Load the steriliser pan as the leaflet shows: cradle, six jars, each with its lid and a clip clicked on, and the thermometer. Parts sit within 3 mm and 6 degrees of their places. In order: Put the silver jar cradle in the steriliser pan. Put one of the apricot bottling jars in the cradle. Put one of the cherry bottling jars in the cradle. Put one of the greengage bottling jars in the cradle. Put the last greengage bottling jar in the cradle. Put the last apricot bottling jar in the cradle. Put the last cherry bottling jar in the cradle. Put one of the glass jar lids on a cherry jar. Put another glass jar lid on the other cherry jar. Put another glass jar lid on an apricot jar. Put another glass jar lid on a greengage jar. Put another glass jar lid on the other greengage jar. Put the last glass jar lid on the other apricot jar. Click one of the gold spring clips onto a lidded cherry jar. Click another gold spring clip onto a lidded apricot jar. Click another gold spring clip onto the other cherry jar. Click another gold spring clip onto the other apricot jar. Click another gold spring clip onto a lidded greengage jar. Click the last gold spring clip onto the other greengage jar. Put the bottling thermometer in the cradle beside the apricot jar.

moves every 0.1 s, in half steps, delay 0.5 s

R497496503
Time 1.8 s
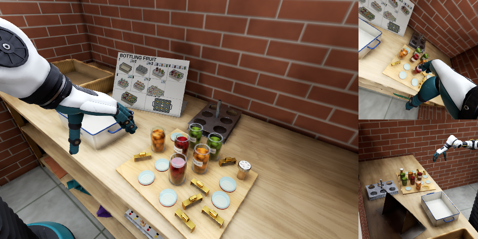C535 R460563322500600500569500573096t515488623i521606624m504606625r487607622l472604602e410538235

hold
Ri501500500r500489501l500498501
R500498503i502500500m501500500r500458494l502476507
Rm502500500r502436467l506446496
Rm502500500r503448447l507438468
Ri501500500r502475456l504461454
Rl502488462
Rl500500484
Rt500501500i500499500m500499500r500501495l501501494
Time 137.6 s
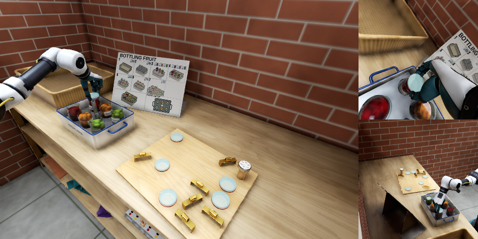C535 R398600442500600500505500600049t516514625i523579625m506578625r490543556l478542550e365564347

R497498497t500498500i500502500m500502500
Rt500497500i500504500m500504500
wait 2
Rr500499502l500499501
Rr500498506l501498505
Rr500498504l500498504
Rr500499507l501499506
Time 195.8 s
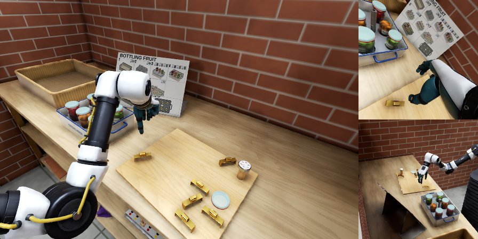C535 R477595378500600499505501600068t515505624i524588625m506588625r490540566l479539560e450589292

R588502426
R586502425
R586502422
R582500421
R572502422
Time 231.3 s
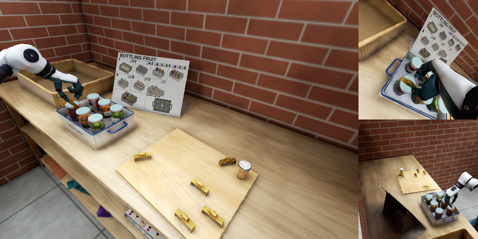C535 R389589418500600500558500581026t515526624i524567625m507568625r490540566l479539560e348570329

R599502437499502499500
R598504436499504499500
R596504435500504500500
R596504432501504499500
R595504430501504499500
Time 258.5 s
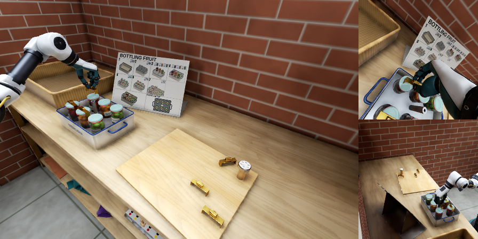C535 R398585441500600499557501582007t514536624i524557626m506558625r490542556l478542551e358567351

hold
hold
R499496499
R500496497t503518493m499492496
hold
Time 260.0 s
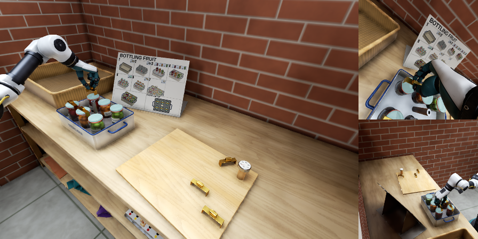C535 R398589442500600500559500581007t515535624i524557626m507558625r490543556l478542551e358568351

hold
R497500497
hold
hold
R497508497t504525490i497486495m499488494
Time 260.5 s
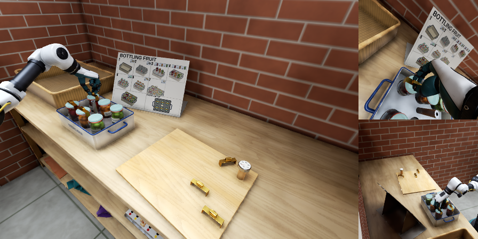C535 R398596442500600500560500580007t515535624i524556626m507558625r490543556l478542551e357571350

R497516497t505528488i497485494m499487493
R497522497
R497530497i496485494
R497532497
R497534497t503529487i496486494m498489495
hold
R497530497
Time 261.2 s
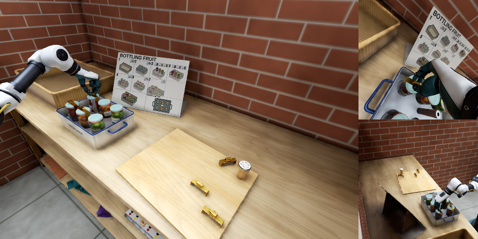C535 R398596442501600502560498580006t515535624i525556625m507557624r490543556l478542551e357572350

R497522497
R497512497
R497502497
R497494497
R497486497
R497480497
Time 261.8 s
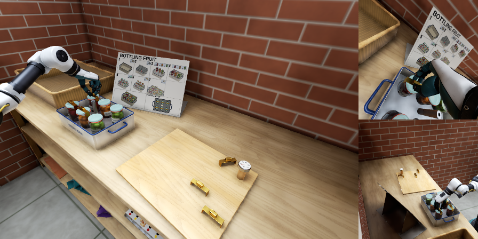C535 R398596442501600502560498580006t514535624i524556625m506557624r490543556l478542551e357572350

R497480497
hold
hold
hold
hold
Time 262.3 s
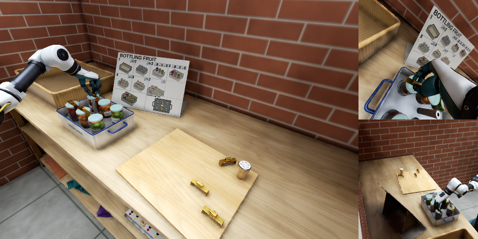C535 R398596442500600500560500580006t514535624i524556625m506557624r490543556l478542551e357571351

hold
hold
hold
hold
R496498496500504500500
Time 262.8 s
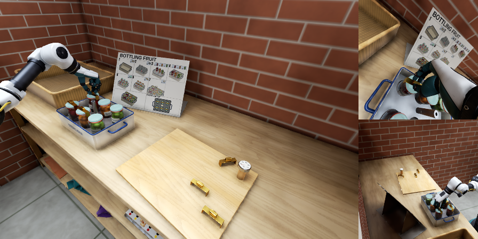C535 R398594442500600500560500580006t514535624i524556625m506558625r490543556l478542551e357571351

R496504496500508500500t505529488m500487493
R496508496
R497504497t503522492i497489496m500490495
Rt501508498i499496499m499497499
Rt500499500i500501500m499501500
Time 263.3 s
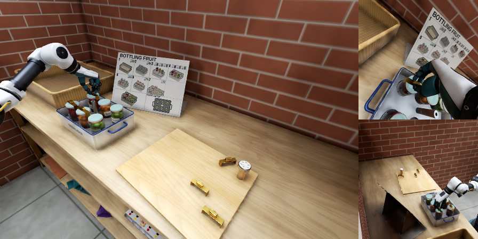C535 R398594442500600500560500580006t514535624i524556625m506558625r490543556l478542551e357571351

Rt500497500i500503500m499503500
Rt500495500i500505500m499505500
Rt501496499i500507499m499506500r500498503l501498502
Ri500505500m500503501r500498506l501497504
Rt501500500m501500500r500499504l500498504
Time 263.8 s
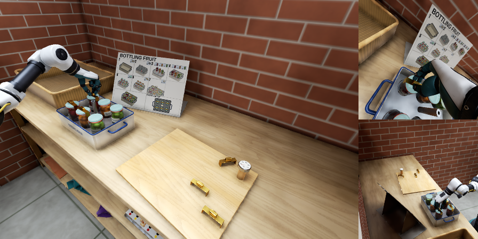C535 R398596442500600501563499578007t514535625i524556626m507558625r490543556l478542551e356572351

Rr500499503l500499503
Rr500500502
Rl500500502
Rr500500502
Rr500500502l500500502
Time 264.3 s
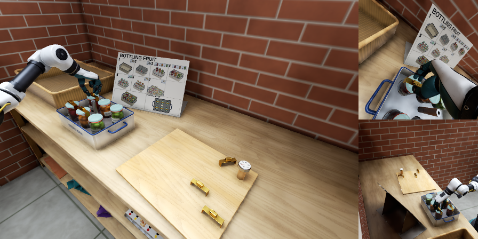C535 R398596442500600500563500578019t515530624i524564625m506564625r490541560l479540554e357571351

Rr500500502
R499490499t500498500i499501500m500502500r500500502l501500502
R500480497
R507468490t500496500i500503500m500504500r500499501
R519462477l500500501
R539464460r500500501
R561474442
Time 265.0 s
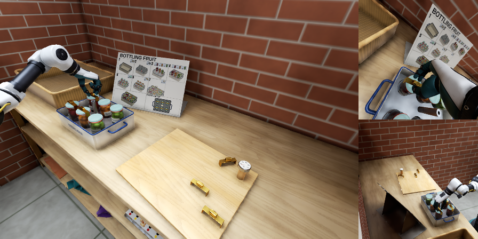C535 R398596442500600500563500578018t515530624i524564626m507563625r490541564l478539558e357571351

R576486429
R583492422
R583494422
R583496422
R585500421
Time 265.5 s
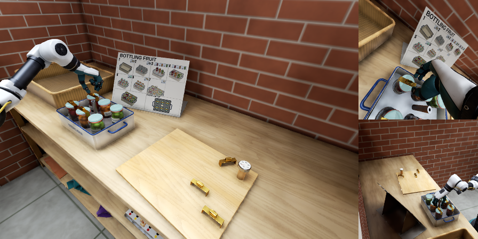C535 R403589437500600501563499578026t515526624i524567626m507567625r490540566l479539560e361574349

R585500421
R585500423500502500500
R585500423
R583502422
R585500421
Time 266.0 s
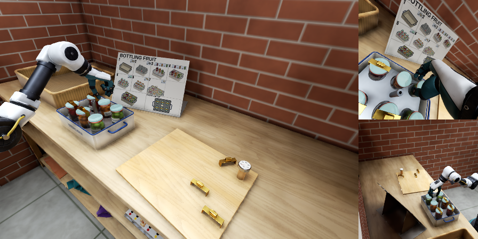C535 R424588418500600501563499578026t515526624i524567626m507567625r490540566l479539560e376584340

R585500421
R583500422
R585500421
R585500421
R586500422500502500500
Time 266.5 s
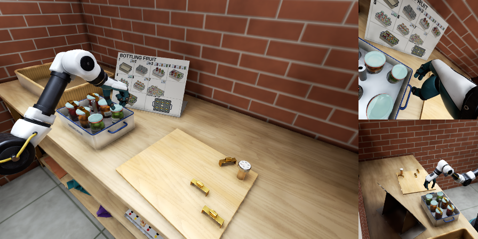C535 R445590399500600501563499577026t515526624i524567626m507567625r490540566l479539560e394588325

R586500422
R583502422
R583500422
R583500422
R585500421
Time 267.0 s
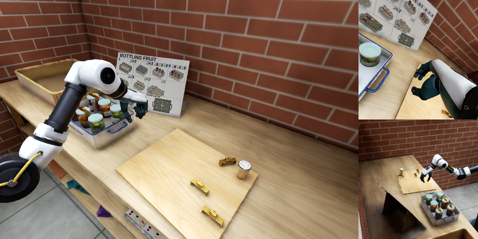C535 R467591380500600500563500577026t515526624i524567626m507567625r490540566l479539560e410585307

R582500423
R576500429
R567498437
R554498447
R539496460
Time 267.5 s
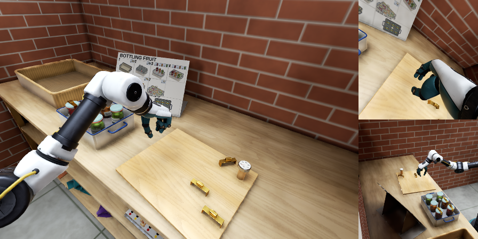C535 R488592361500600500564500577026t515526624i524567626m507567625r490540566l479539560e420577294

R524496473
R510496484
hold
hold
hold
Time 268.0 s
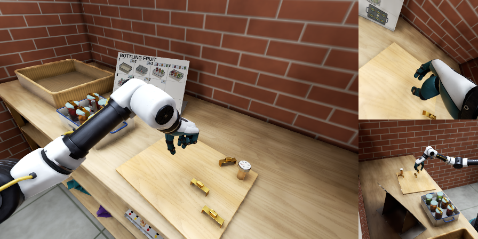C535 R506593345499600501564500577026t515526624i524567626m507567625r490540566l479539560e422567294

hold
hold
R491496497
hold
hold
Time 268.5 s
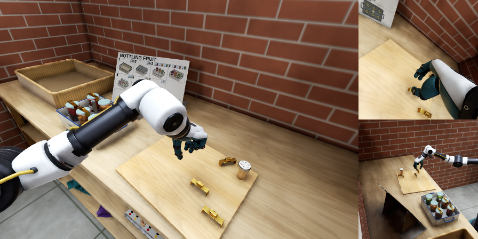C535 R509593343500600500564500577026t515526624i524567626m507567625r490540566l479539560e423565295

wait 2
B498495500
B495485499
B492475499
B489469499
R500500494 B488467499
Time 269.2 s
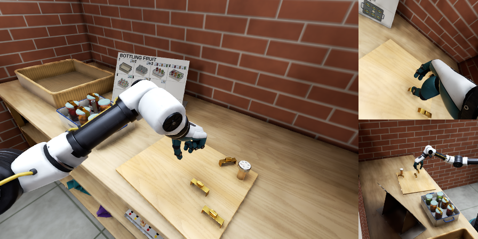C535 R509593343500600500564500577026t515526624i524567626m507567625r490540566l479539560e423566294

B489468499
B492475499
B495485499
hold
hold
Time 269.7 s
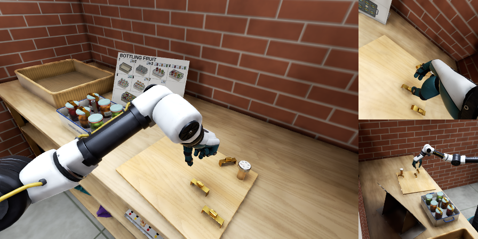C535 R520593335500600501564500577026t515526624i524567626m507567625r490540566l479539560e433565287

hold
hold
hold
hold
hold
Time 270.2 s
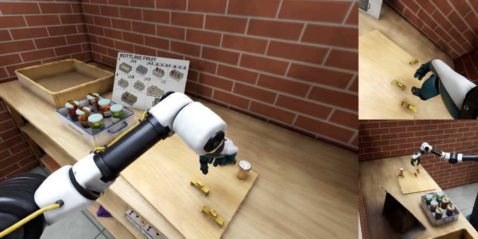C535 R525593331500600500564500577026t515526624i524567626m507567625r490540566l479539560e439566282

hold
hold
hold
hold
R494506497
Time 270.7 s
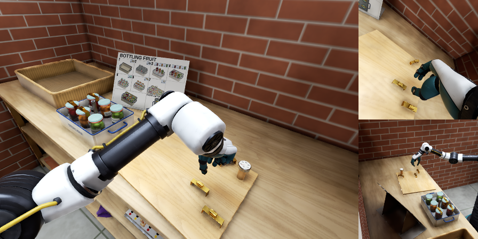C535 R525593331500600500564500577026t515526624i524567626m507567625r490540566l479539560e439566282

R494516497
R497532497
R499540496
R497538497
R497526497
R496514499
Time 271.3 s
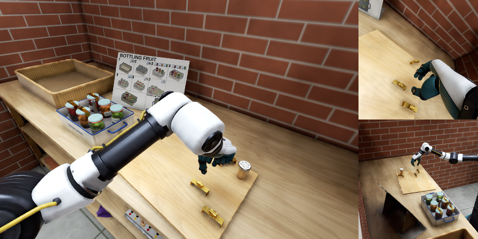C535 R525595331500600500564500577026t515526624i524567626m507567625r490540566l479539560e439567282

R493506499
hold
hold
hold
hold
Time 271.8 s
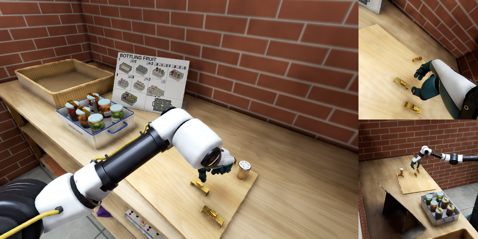C535 R526603331500600500564500577026t515526624i524567626m507567625r490540566l479539560e439570281

R490498502t500503500i500497500m500497500
R485502507t501506499i499496499m500498500r500500499
R479516513t500503500i500497500m500497500r499500500
R479528513500502500500t500506499i499497499r500500499l500500499
R485540510t500498500i500501500m499500500r500499500l501500500
R492544503t500499500i500501500m500499500r501500500
R494540497r500500501
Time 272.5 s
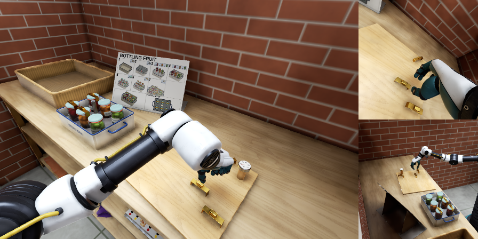C535 R525604331500600500564500577023t515527624i524566626m507566625r490540566l479539560e439571280

R494530497
R494518497
R494512497
hold
hold
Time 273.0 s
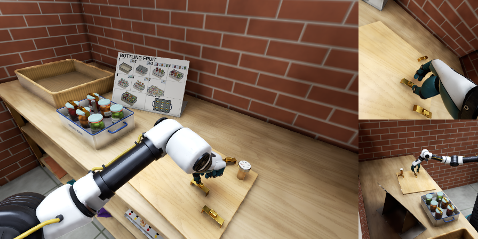C535 R523612334500600500565500576019t515530624i523564625m506564625r490540566l479539559e437576279

hold
Rt500504500i500495500m500496500
hold
Rt500504500i500495500m500495500
Rt500504500i500495500m500495500
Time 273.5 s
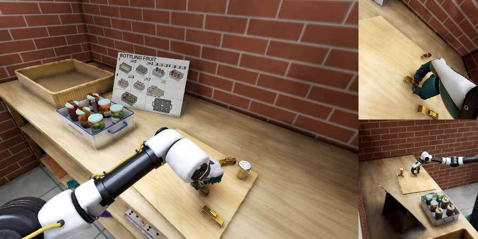C535 R523617334500600500565500576019t515530624i524564625m507563625r490540566l479539560e437578278

Ri500495500m500495500
Rt500500499i500499500m500499500
Rt501507497i499497498m499498498r500500499l500500499
Rt501514495i499495497m499495497r500500497l500500497
Rt502518494i498493497m499493496
Rt502516495r500500497
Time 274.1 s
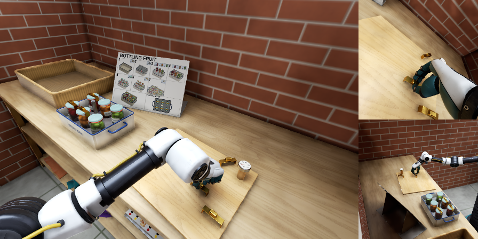C535 R523617334500600500565500576010t515534624i524558626m507558626r490540566l479539560e437578278

Ri498492497r500500497l501500498
Rt501514495m500493497r500500497l501500498
Rr500500497l500500498
Rr500500497l500500498
hold
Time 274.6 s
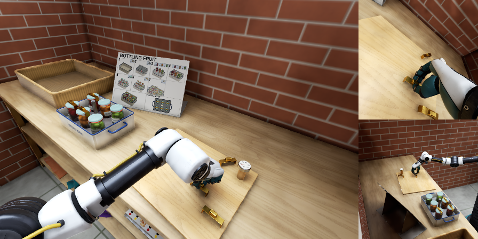C535 R523617334500600500565500576007t515535623i523558625m506558625r490540564l479539557e437578278

Rr500501497l500501498
hold
hold
R497494497r499501499l500501498
hold
